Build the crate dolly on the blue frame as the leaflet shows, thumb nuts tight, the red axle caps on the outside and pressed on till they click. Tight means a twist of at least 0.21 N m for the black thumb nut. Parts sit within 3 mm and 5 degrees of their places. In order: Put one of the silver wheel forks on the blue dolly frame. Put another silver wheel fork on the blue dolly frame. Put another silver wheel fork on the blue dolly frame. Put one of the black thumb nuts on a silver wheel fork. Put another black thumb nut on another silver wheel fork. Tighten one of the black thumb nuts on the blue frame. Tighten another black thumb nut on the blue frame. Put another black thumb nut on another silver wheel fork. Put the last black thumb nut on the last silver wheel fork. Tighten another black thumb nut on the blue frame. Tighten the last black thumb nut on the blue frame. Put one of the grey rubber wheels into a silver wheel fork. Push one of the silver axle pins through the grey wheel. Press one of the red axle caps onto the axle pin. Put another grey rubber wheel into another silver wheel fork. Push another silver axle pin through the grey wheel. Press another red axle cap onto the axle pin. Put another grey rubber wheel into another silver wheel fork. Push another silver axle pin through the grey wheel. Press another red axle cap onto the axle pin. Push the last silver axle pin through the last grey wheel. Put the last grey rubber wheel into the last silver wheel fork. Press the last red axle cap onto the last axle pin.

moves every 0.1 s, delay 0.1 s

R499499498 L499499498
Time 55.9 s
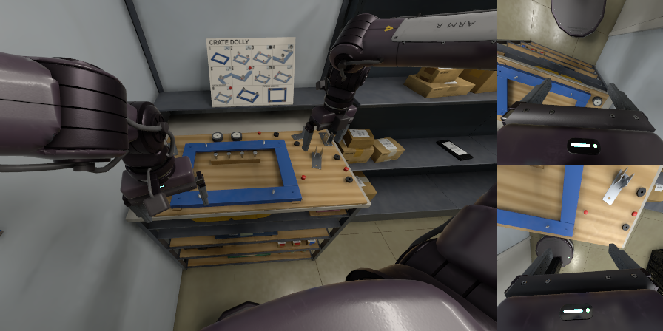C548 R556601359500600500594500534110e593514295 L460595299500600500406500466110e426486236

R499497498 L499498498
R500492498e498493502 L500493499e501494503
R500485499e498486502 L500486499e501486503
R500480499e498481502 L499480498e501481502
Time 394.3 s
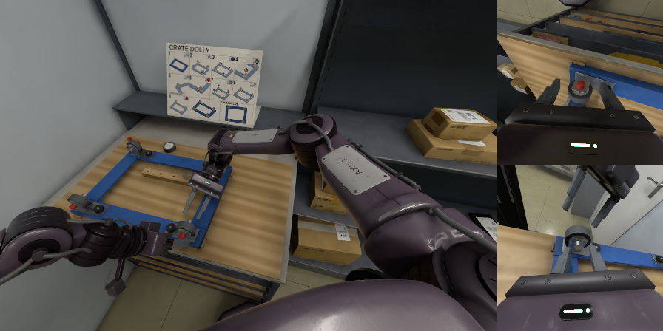C548 R452640320458548423412459522035e536566324 L446638298535588533407528524076e371569221

R495490517523504504500 L488473519511501506500
R492493523527504504500 L485482525513500507500
R489496527529504503500 L484488526513500507500
R488498529530503502500 L485491522511500506500
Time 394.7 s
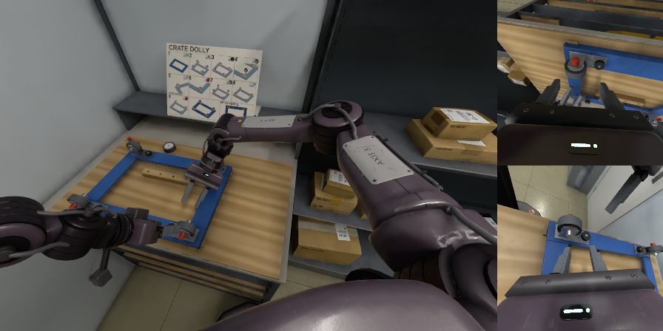C548 R450636328452567444415448511035e546560326 L440626306528584546405516528076e370566219

R488499530531502500500 L489493516509500505500
R489500530531502499500 L494495509507500504500
R489499530531502498500 L498497504504500502500
R489499530530501497500 L501499501502500501500e500496502
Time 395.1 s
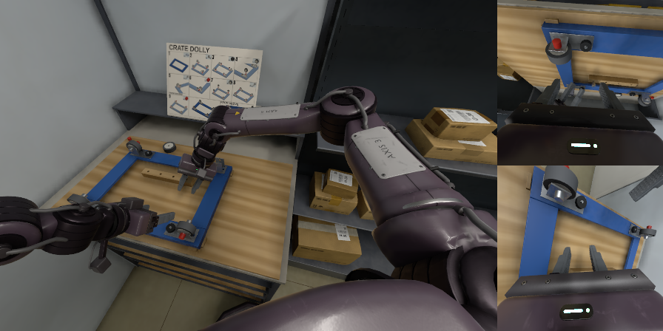C548 R444636341450585482416448489035e547553326 L435623313522579558405504530076e370566217

R488499530530501495500 Le499496502
R489500531530501493500e469487494
R490500530530501492500e464489492 L501499499
R490501528530502491500
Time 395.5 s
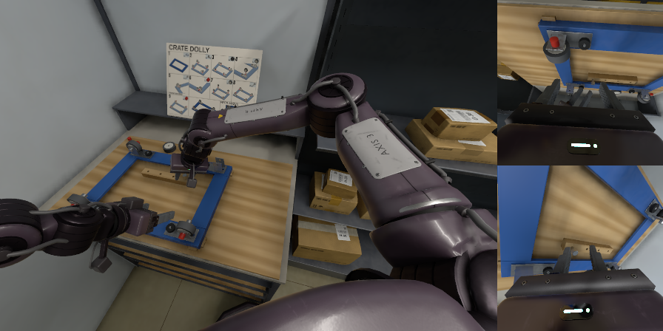C548 R439635355456587522412464470035e537546324 L435623314521578559405503530076e370565217

R492503524527502490500
R494503519524502490500
R497505513518502492500
R500509506512502495500
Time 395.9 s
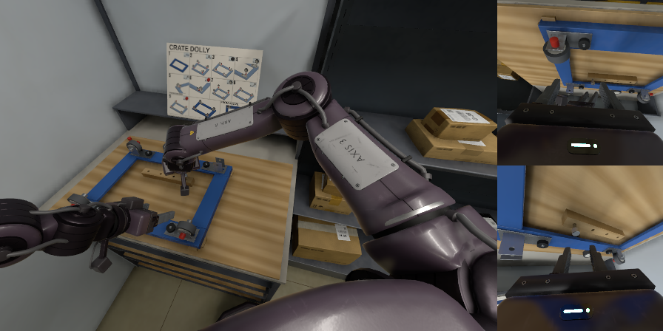C548 R435636366469576557408491462035e522546319 L435623314521578559405503530076e370565218

R502508502507501497500
hold
hold
R501506498
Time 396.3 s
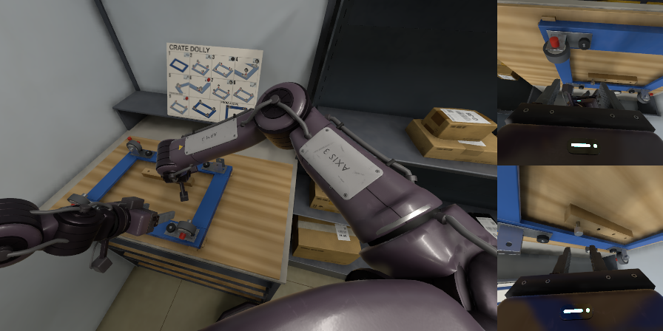C548 R434639368474570566407500463035e516548317 L435623314521578559405503530076e370565218

R501513498
R501515498
R502513499
R502511499e501515501
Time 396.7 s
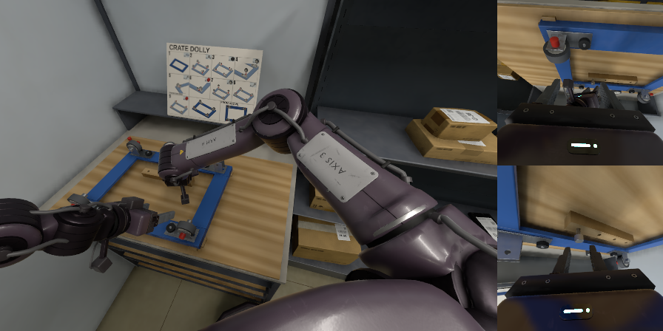C548 R434644368474571566407500463035e515551317 L435623314521578559405503530076e370565218

R502509499e502515502
R502505499
R501501500500500501500
hold
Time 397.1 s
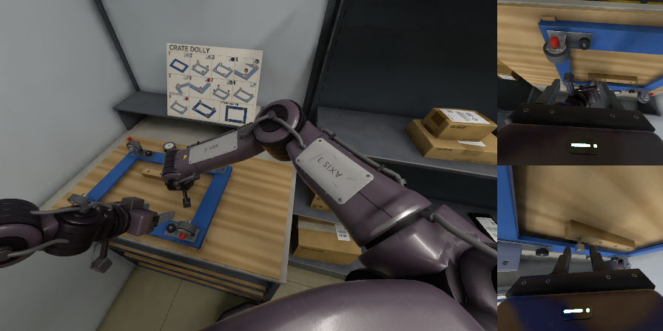C548 R434648368474571566407500463035e515556317 L435624314521578559405503530076e370565217

R502499499
R502499499500500500464
hold
hold
hold
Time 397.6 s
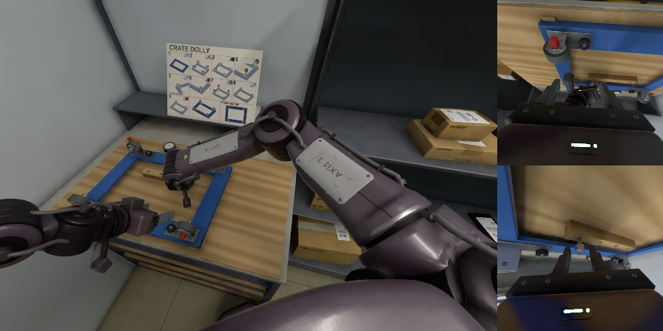C548 R434648368474571566407500463035e516556317 L435624314521578559405503530076e370565218

hold
hold
R501497499
R501491499
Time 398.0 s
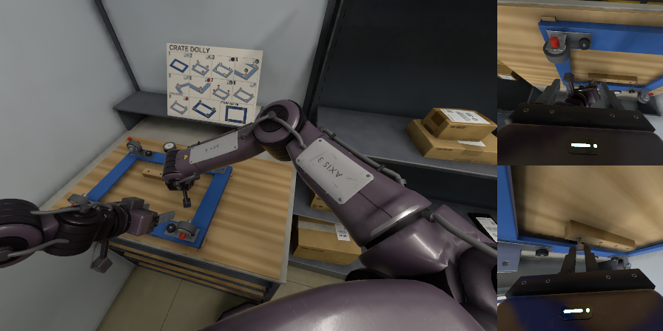C548 R434648368474571566407500463016e516556317 L435624314521578559405503530076e370565218

R502482499
R502472500
R501464500
R501461499
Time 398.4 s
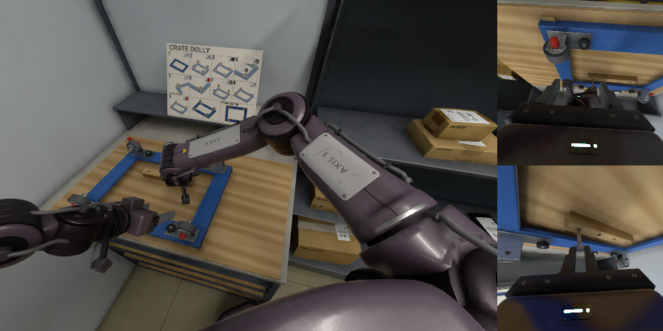C548 R434641368473571566407500463016e518552318 L435624314521578559405503530076e370565217

R501462499
R501469500
R501478500
R501489500
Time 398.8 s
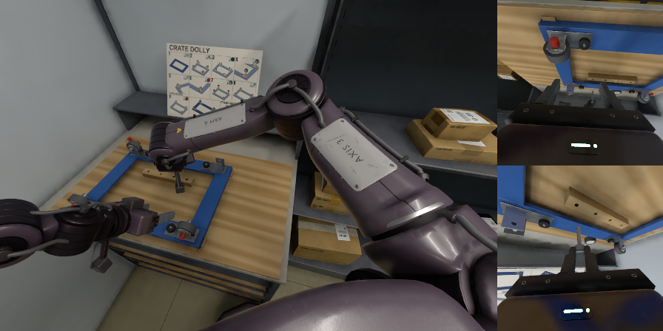C548 R434626368473571566407500463016e521544319 L435624314521578559405503530076e370565218

R501496500
hold
hold
B501502495
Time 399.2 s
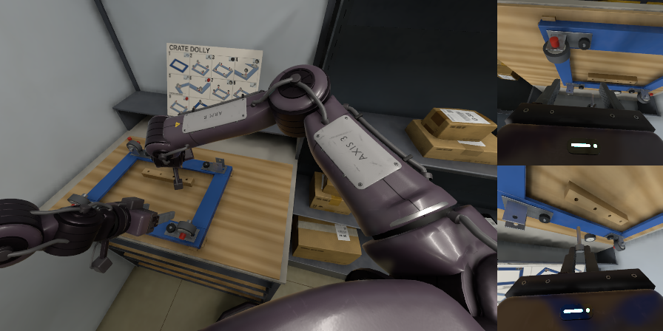C548 R434623368474571566407500463016e521542318 L435624314521578559405503530076e370565217

B504510482
R501499499 B509520465
B514528450
B517532441
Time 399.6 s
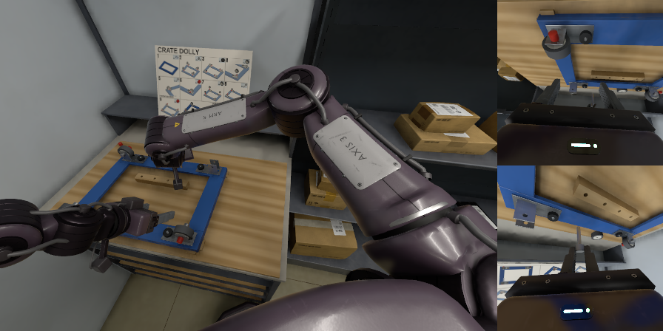C548 R433623369473570566407500463016e519542319 L434623314521578559405503530076e370565215

B517534439
B516532443
B513525452
B509517467
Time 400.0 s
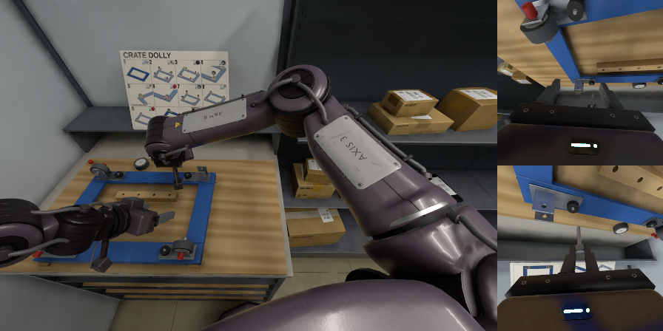C548 R434624368474571566407500463016e522542318 L435624314521578559405503530076e373565215

B504508485
B501506489
B501513477
B504524459
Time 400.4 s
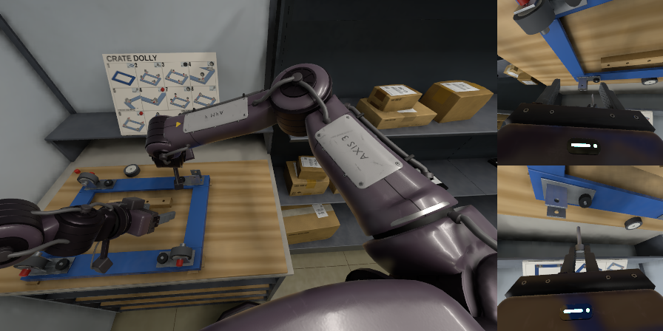C548 R434623368473571566407500463016e521542319 L435623313521578559405503530076e370565216

B506533446
B506537440
B506537440
B506533445
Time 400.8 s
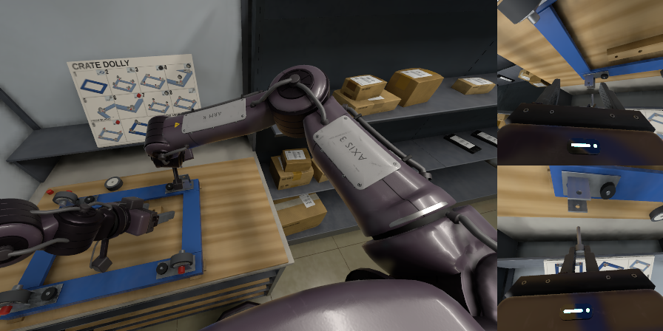C548 R434624368474571566407500463016e521542319 L435624314521578559405503530076e373565215

B505526457
B503516473
B501506487
B499507487
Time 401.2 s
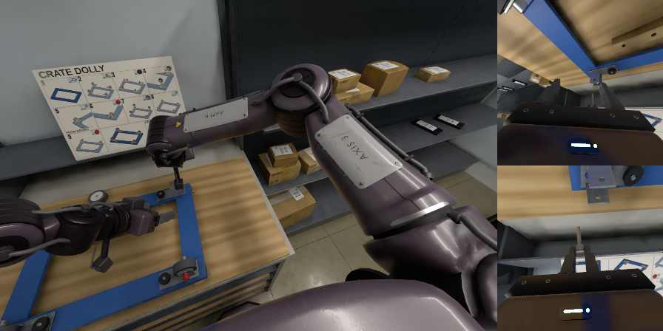C548 R435623368474571566407500463016e522542319 L436624314521578559405503530076e372565217

B497516472
B496527454
B496535443
B495539438
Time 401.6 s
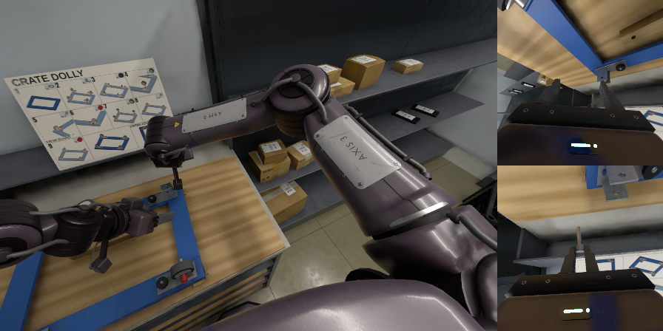C548 R433623368473571566407499463016e519542319 L435623314521578559405503530076e371565215

B496537440
B496531447
B497522461
B498512478
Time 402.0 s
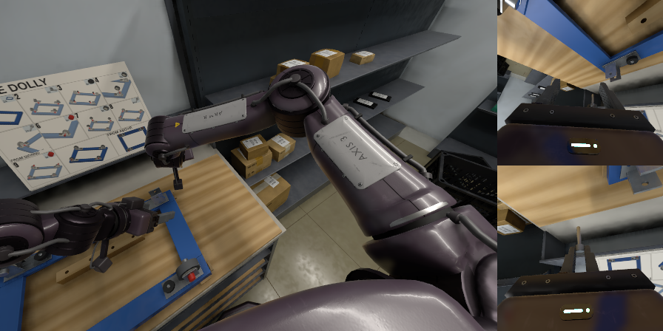C548 R435623369474571566407500463016e521542320 L436624314521578559405503530076e373565217

hold
hold
hold
hold
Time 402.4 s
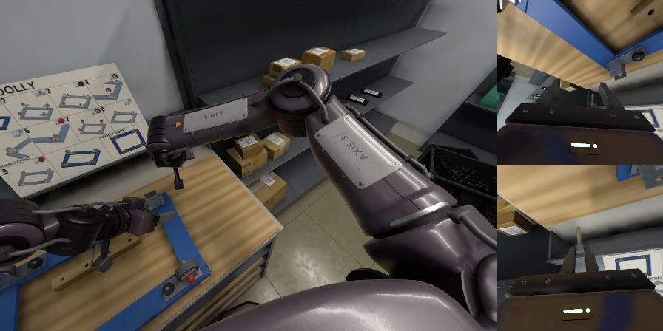C548 R434623368474571566407500463016e521542318 L435623314521578559405503530076e370565218

hold
R501499499 L497500499500502505500
L493501499500505510500
L485504500500508515500
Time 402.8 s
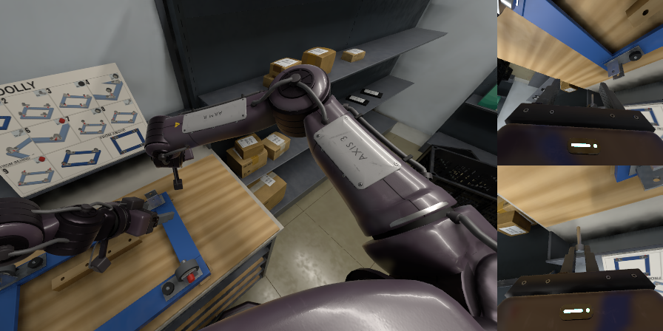C548 R434623368474571566407500463016e521542319 L434624314518579559405498532076e371565218

L474507500500510520500
L462509499498513524500
L452511499497514526500
L449512499496515526500
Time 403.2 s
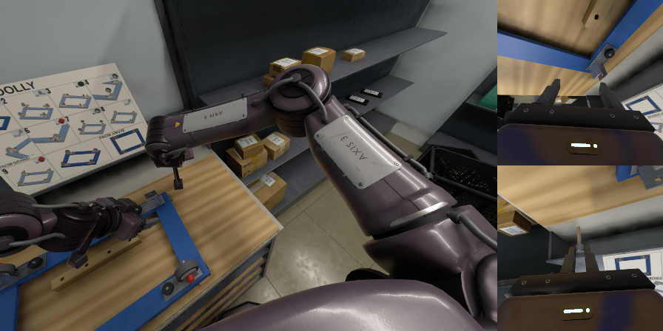C548 R434623368474571566407500463016e521542318 L420627314503583555418471548076e370564219

L449512498494514525500
L450511498493514524500
L450511499492514524500
L449512499491514523500e500497503
